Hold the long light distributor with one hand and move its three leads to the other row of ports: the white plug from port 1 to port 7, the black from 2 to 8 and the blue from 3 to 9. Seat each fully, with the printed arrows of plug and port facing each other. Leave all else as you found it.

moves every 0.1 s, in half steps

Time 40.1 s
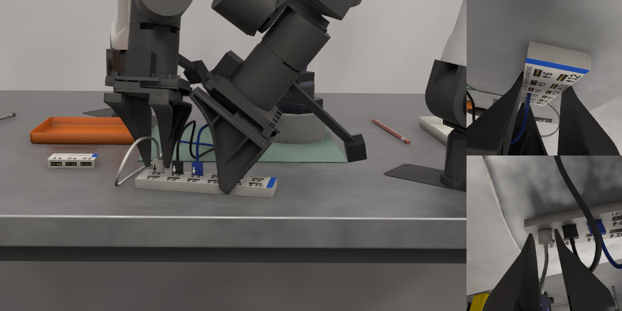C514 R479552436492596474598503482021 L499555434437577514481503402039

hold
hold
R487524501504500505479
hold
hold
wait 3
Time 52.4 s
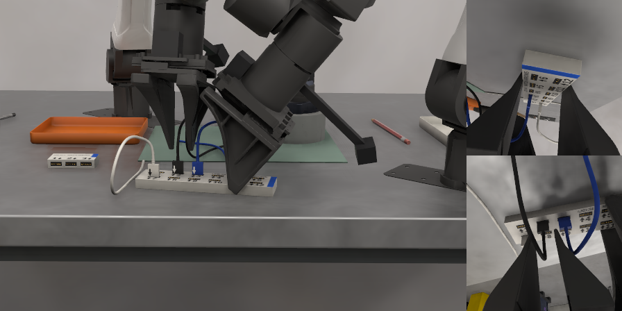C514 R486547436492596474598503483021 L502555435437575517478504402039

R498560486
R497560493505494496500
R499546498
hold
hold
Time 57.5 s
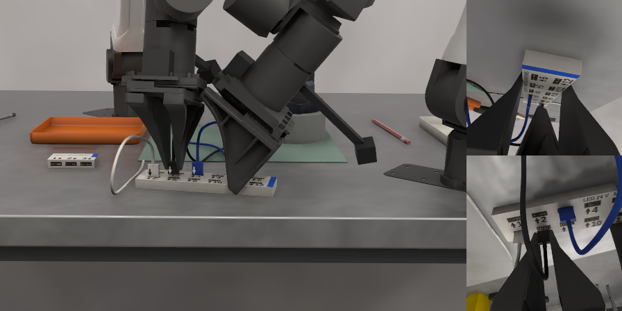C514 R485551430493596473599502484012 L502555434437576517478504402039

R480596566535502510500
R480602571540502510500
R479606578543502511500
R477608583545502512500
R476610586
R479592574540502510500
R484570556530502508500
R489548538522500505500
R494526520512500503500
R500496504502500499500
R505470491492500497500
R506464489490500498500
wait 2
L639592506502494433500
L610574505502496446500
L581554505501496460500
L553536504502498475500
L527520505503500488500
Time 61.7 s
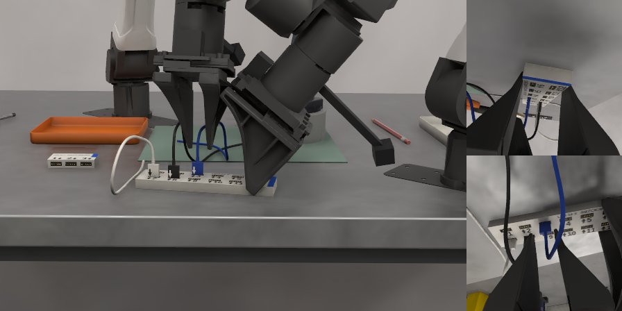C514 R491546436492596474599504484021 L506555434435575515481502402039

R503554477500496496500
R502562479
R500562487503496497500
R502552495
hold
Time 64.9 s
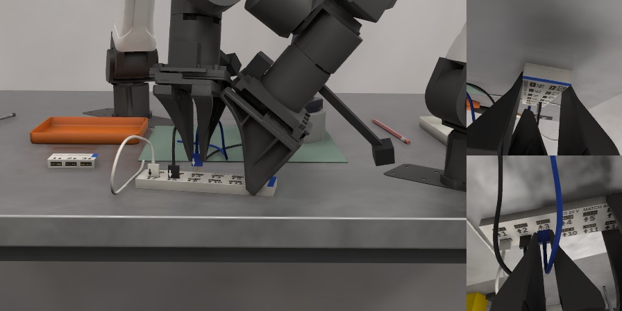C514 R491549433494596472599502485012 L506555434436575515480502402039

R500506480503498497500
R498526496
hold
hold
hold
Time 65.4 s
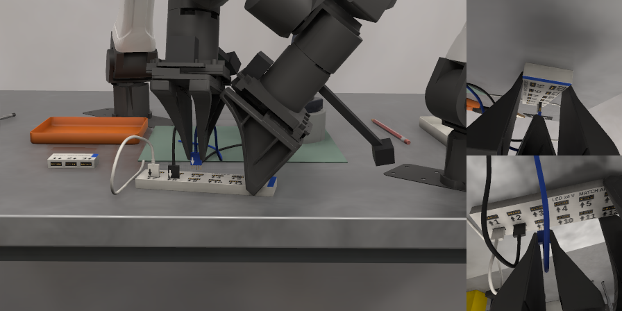C514 R491548429495595471599501485012 L506555434436575515480502402039

hold
R499502487496500502500
R497496479491502504500
R497494479489502505500
hold
R497496479
hold
R497496484
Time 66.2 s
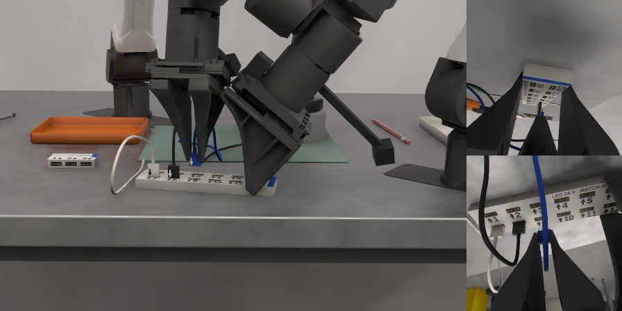C514 R491548428494595469599502484012 L506555434436575515480502402039

hold
R497496488495502503500
R494498496498502505500
R490500507503502505500
R489500509
hold
hold
R493500510504500505500
R497500512505500502500
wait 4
R499522507508500503500
R499542507511500504500
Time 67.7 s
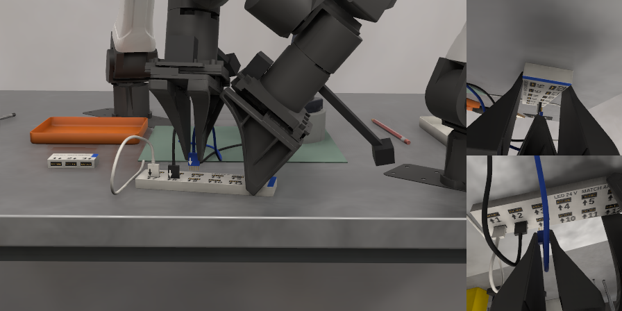C514 R491548429493595470599502484012 L506555434436575515480502402039

R498550510513500505500
R497556512515500504500
hold
R496538511
hold
R496536511511500504500
hold
R495538513
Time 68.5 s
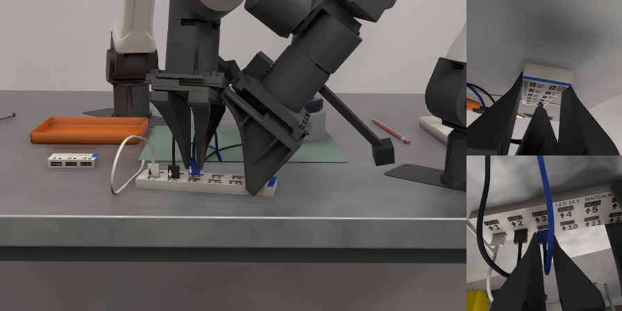C514 R490551429493596472599503484012 L506555434436575515480502402039

R491552524516500506500
R485566535520500506500
R483580545526500508500
R481590555530500508500
R479598560534500511500
R477602565536500512500
R476606573541500512500
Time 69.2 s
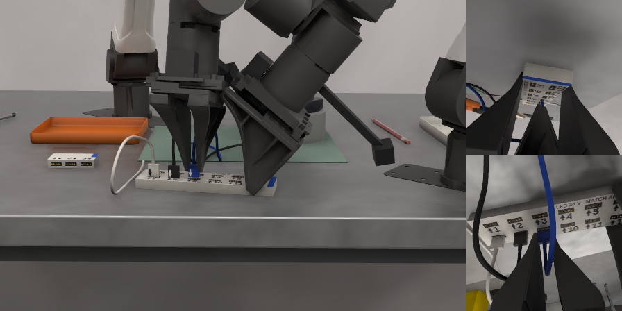C514 R490552430493596472599503484012 L506555434436575515480502402039

R474612578543502513500
R472616583546502514500
R471618586
R475600571541502512500
R480578553531500510500
R485554535521500508500
R491530519513500505500
R499500503501500502500
R505472491492500497500
R506466489490500498500
R504466489
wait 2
L623580510505494438500
L598562508504496452500
L572546509504496465500
L548530509503498477500
L524518509503498488500
R504468489490500498510 L505506506504500498523
R504468489490500498509 L503504507504500498500
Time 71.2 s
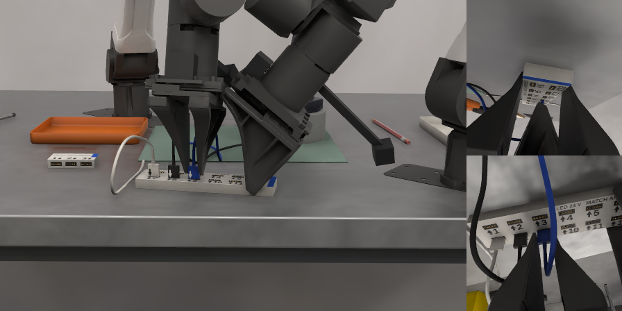C514 R490552429493596471599503484022 L505553433434574514480500402047

L503506507
hold
R507466492492500497500 L504502505504498498503
R510452502495500498500 L506486504
R511432515497502497500 L507464501
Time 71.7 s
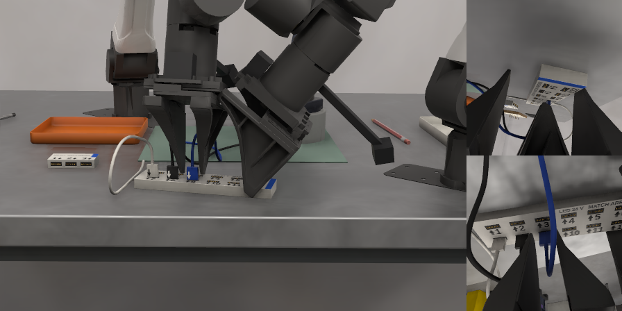C514 R490552429493596471599503484021 L505553434434574515479501402065

R508402527498502501500 L513438500502500499500
R500372538496502502500 L520412500502502499500
R484356542495500503500 L529400500
R464360545495500503500 L544408500503504497500
R457400550500500500500 L551432501504504494500
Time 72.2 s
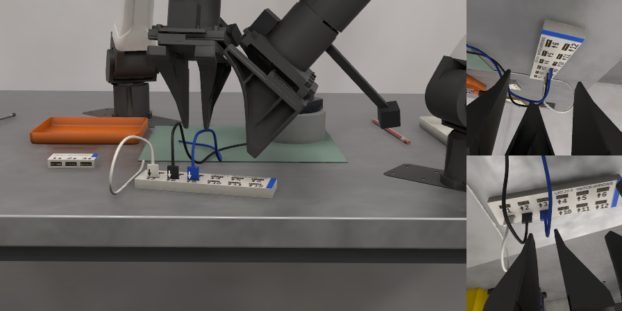C514 R490537433493595471599502484021 L506539433431571514480500402065

R457446550508498498524 L547456502503504492500
R465480543 L535474504
R476498533 L522484505502504495500
R487502530510496498500
hold
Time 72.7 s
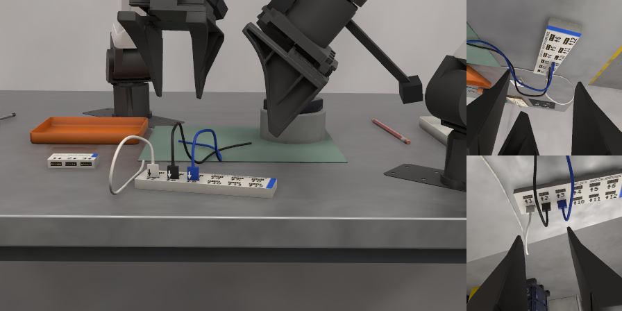C514 R485531438492596472599503483045 L512536433434574515480502402065

hold
hold
R497492517
hold
hold
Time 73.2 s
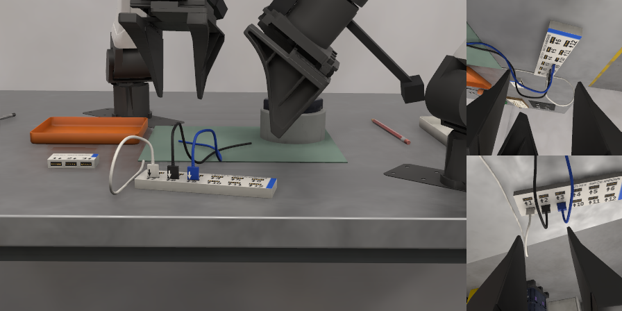C514 R485531438493596473599503484045 L512536433435574515480502402065

hold
hold
hold
hold
hold
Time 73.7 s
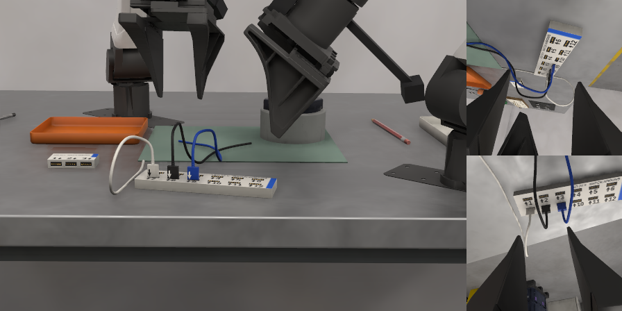C514 R485531438493596473599502484045 L512536433435574515480502402065

done
